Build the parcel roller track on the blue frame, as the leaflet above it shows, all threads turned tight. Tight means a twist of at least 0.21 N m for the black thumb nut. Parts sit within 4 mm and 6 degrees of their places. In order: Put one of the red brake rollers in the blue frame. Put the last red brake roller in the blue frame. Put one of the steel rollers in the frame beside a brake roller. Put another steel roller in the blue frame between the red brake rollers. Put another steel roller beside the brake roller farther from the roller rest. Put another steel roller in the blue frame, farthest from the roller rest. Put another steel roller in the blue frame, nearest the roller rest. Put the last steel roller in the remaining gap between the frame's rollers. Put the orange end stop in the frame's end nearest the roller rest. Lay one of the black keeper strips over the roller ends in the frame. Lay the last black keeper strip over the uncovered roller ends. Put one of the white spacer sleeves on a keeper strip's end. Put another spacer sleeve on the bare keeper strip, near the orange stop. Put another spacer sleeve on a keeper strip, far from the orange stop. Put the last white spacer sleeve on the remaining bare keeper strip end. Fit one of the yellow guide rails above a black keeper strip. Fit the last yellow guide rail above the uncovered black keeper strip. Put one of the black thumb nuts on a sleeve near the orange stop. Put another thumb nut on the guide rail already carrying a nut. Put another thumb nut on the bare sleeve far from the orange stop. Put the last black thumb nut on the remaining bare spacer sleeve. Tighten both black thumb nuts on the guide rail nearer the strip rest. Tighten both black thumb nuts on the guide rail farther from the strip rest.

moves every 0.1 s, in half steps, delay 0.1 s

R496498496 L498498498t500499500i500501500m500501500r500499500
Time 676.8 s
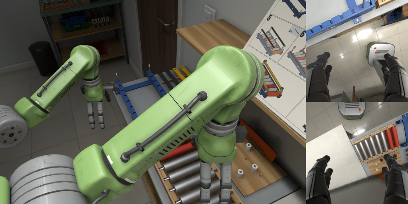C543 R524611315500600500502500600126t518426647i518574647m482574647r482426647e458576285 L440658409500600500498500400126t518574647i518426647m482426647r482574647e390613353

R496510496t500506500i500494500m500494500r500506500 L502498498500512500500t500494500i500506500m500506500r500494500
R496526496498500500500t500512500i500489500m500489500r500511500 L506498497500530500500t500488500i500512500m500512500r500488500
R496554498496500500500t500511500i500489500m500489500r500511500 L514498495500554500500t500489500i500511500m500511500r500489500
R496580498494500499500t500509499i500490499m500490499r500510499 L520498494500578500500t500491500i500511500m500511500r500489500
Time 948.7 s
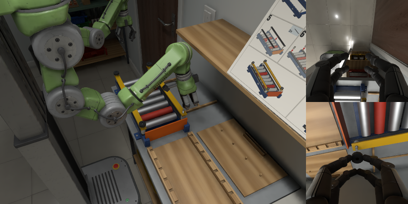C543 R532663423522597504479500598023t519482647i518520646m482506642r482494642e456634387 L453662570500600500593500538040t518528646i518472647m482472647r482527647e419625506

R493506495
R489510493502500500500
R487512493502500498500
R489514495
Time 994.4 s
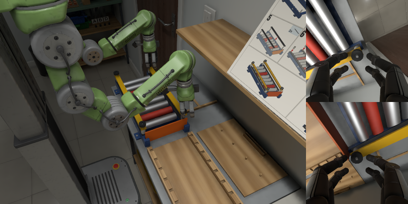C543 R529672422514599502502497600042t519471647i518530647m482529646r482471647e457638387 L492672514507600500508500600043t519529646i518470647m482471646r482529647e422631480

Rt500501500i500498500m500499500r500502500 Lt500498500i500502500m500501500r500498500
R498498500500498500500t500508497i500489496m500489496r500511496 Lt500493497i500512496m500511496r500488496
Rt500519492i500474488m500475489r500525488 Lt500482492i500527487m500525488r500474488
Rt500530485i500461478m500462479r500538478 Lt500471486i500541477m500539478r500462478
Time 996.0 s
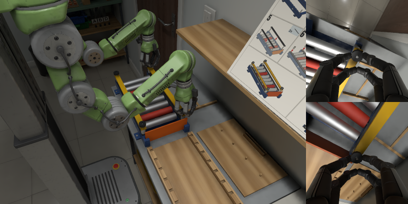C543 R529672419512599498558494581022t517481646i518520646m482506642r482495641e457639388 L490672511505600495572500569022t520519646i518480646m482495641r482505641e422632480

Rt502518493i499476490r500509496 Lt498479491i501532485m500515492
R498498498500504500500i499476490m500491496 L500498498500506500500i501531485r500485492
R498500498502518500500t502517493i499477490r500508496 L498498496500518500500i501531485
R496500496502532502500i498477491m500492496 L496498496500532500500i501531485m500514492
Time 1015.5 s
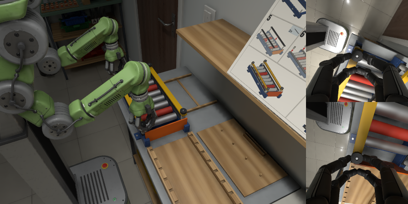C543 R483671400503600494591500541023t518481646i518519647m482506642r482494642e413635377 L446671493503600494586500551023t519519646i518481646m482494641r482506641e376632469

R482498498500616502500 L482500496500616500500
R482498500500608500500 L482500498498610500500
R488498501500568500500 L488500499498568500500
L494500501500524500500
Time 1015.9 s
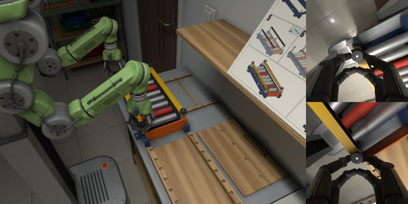C543 R480671400498600493595500470023t518481646i518519647m482506642r482494642e413634377 L443671492498600493598500481023t519519646i518481646m482494641r482506641e376633469

hold
hold
Rt500511496i500484494m500495498r500505498 Lt500490497i501515495m500504499r500496499
Rt500504499i500494498m500498499r500502499 Lt500497499i500505499m500501500r500499500
Rt500499500i500501500m500501500r500499500 L498498500t500501500i500499500m500499500r500501500
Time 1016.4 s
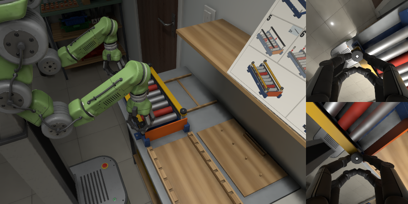C543 R480671400498600493595500469026t518479647i518521647m482507643r482492643e413634377 L442671492498600494598501479026t519521646i518479646m482493642r482507642e376633469

Rt500499500i500501500r500499500 Lt500501500i500499500
Rt500498500i500501500m500502500r500498500 Lt500501500i500498500m500498500r500502500
Rt500498500i500502500m500502500r500498500 Lt500502500i500498500m500498500r500502500
Rt500495500i500505500m500508501r500492501 Lt500506500i500495500m500491501r500509501
Rt500494500i500506500m500515503r500486503 Lt500506500i500495500m500486503r500514503
Rt500496500i500504500m500515503r500485503 Lt500503500m500486504r500514504
Rm500512503 Lm500489503r500511503
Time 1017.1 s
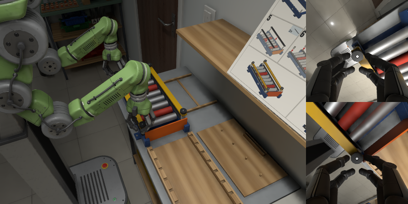C543 R480671400498600493595500469037t518473647i518526647m482518645r482482644e413634377 L442671492498600493598501479037t519528646i518474646m482482644r482518644e376633469

Rr500494502
Rm500504501r500496501 Li500499500m500496501r500504501
R500498498500492500500 L500500498500492500500
R506498497500452500500 L506500497500450500500
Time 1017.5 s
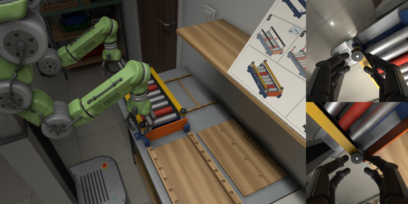C543 R480671400498600493595500470039t518473647i518527647m482526647r482474647e413633377 L442671492498600493598501480039t519527646i518473646m482474646r482526646e376633469

R512498499500408500500 L512498501500408500500
R514498501502388500500 L514496505500388500500
R514498505502384500500 L515496507500384500500
R511498507500384498500 L511496509502384500500
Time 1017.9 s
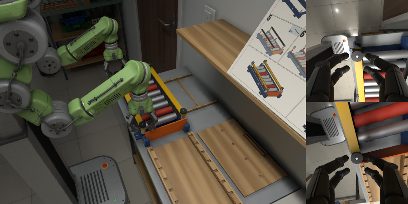C543 R483671400502600494593500537039t518473647i518527647m482527647r482473647e413632377 L445671493502600494588501547039t519527646i518473646m482473646r482527646e376631469

R511496511500384498500 L509498511502384500500
R507498513500384500500 L505498514500384498500
R505498516500382500500 L503498516500382498500
R501498516500384500500 L499498516500384500500
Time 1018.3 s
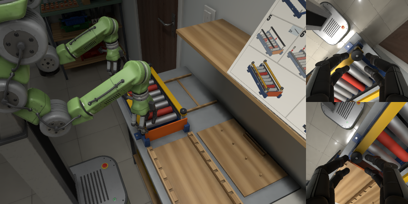C543 R485671403506600498530500595039t518473647i518527647m482527647r482473647e413630377 L448671496507600498520500598039t519527646i518473646m482473646r482527646e375628468

R498500516500384500500 L495498514500384500500
R493500515502384500500 L491498515500384500500
R489498513502384500500 L489500513500384500500
R487498511500384498500 L487500511502384500500
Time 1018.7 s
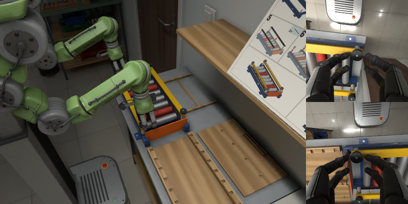C543 R485671406505600504446500584039t518473647i518527647m482527647r482473647e412627377 L447670500505600504437500577039t519527646i518473646m482473646r482527646e374624468

R485500509500382498500 L483500508502382500500
R482500506500382500500 L482498504500382500500
R482498502500384500500 L482498500500384500500
R482498498500384500500 L482500498500384500500
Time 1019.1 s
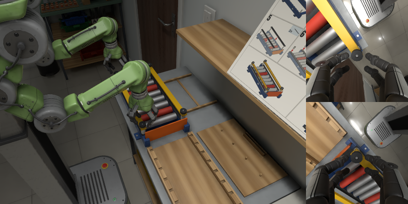C543 R481671408501600507401500511039t518473647i518527647m482527647r482473647e411623376 L443670501500600507400500500039t519527646i518473646m482473646r482527646e373618467

R482498496500384500500 L483500494500384500500
R483500492500384500500 L485498489500384500500
R487500489500382500500e496468498 L487500487500382500500e498502500
R489500487502382500500e496476498 L491500485500382500500e500518500
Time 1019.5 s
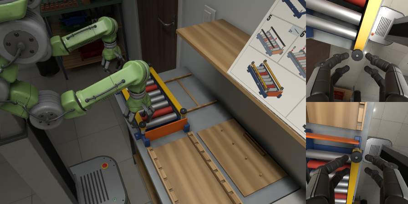C543 R478671407495600504428500430039t518473647i518527647m482527647r482473647e410617376 L440670499494600504437500423039t519527646i518473646m482473646r482527646e372615467

R493502485502382500500 L495500484500382500500
R496502482500384500500e500500500 L498502482500382500500e500498500
R500500482500384500500e500504500 L500502482500384500500e500506500
R504500484500382500500e500498500 L504500484500384500500
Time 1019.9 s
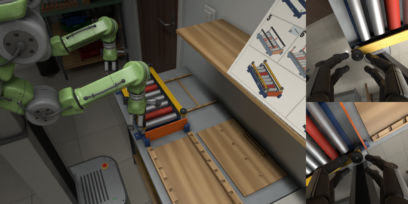C543 R477671403493600499509500400039t518473647i518527647m482527647r482473647e410616376 L439671496493600499521500402039t519527646i518473646m482473646r482527646e372616467

R505500486500392500500e498496500 L507500487500392500500e500498500
R503502492500432500500 L503502492500432500500e500510500
R500502496 L500500496500476500500
L500498500
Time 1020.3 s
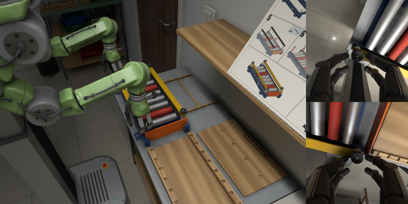C543 R478671401494600495567500425039t518473647i518527647m482527647r482473647e410615376 L440671493495600495574500433039t519527646i518473646m482473646r482527646e372616467

hold
Rt500503500i500496500m500497500r500503500 Lt499498500i500502500m500502500r500498500
R500498498t500509500i500491500m500491500r500508500 Lt499492500i500508500m500508500r500492500
R500496498t500504500i500497500m500498500r500503500 L500498498t500491500i500508500
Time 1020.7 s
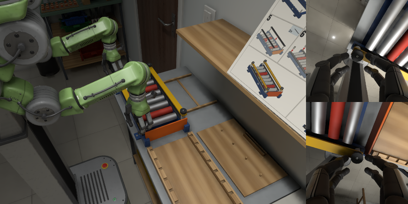C543 R478671401495600495566500425035t518474647i518525647m482526647r482474647e410615376 L440671493495600495574500433037t518526646i518474646m482474646r482526646e372616467

Rt500505498i500492497m500492498r500508498 Lt500496499i500506499m500506499r500494499
R500500500500508500500t500510497i500485495m500486495r500514496 L498500500500508500500t500493497i500511496m500511496r500489496
R497500506500548500500t500515495i500479492m500479492r500521493 L494500505500548500500t500488495i500519493m500517493r500483493
R493498513500592498500m500484494r500516494 L491500511500592500500
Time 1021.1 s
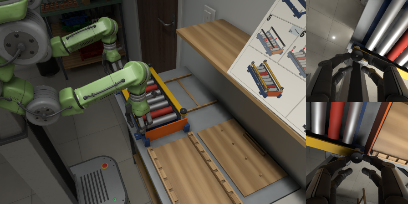C543 R478671401494600496561500421023t518480646i518519646m482513644r482486644e410616376 L440671493495600495569500428026t518521646i518479646m482486644r482515644e373616467

R493500515500612498500t500514495i500480493 L493500515500614500500t500487495i500520493m500510496r500490496
R498500516500618500500r500505498 L496498516500618500500t500486496m500506499r500494499e502530502
R501498516500618500500 L499498516500616500500r500495499
R505498516500616500500 L503498516500616500500
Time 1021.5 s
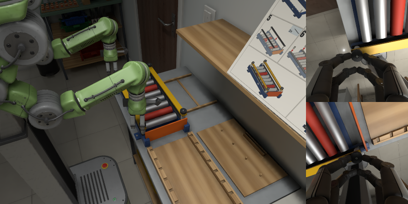C543 R477671404494600500492500400022t518481646i518519646m482506641r482494642e410621376 L439671496493600500503500400024t519520646i518480646m482494641r482506641e373620467

R509500513500616500500 L507500513500618500500
R511500511500616500500 L509500513500616500500
R515500509500618500500 L513500509500618500500
R516500504500618500500 L515500507500618500500
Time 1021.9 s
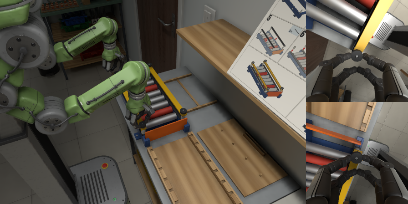C543 R479671408497600506412500452022t518481646i518519646m482506641r482493642e412630377 L441671500496600506418500443024t519519646i518480646m482494642r482506642e374627468

R516500501500616500500 L516500502500616500500
R516500497500616500500e502504502 L516500499500616500500
R515500493500618500500 L516500495500618500500
R515500489500618500500 L515500491500618500500
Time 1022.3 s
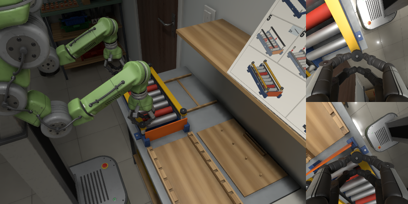C543 R483671408502600506407500538022t518481646i518519646m482506641r482493642e413633377 L444671501502600506404500527024t519519646i518480646m482494642r482507642e376632469

R511500487500616500500 L513500487500618500500
R509500485500616500500 L511500485500616500500
R504500482500618500500 L506500483500616500500
R500500482500618500500 L502500482500618500500
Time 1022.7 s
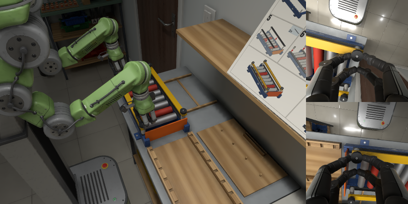C543 R485671405506600502471500596022t518481646i518519646m482506641r482493642e415636378 L448671498506600503460500592024t519519646i518480646m482494642r482507642e377635469

R496500482500616500500e498498500 L498500480500616500500
R494500482500616500500e494486499 L494500480500616500500e496492498
R490500483500618500500e494482497 L490500483498618500500e494482497
R487500485500618500500e492482497 L487500485498616500500e494480497
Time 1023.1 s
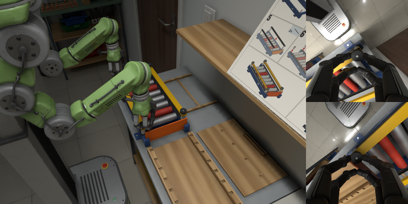C543 R485671401505600496556500583022t518481646i518519646m482506641r482493642e414635378 L447671494505600497546500589024t519520647i518480646m482494642r482507642e377634469

R485500489500616500500 L485500487500616498500
R483500494500616500500 L483500492500616498500
R482500498498616500500 L482500496500616500500
R482500500498608500500 L482500498500608502500i501519493m500505497
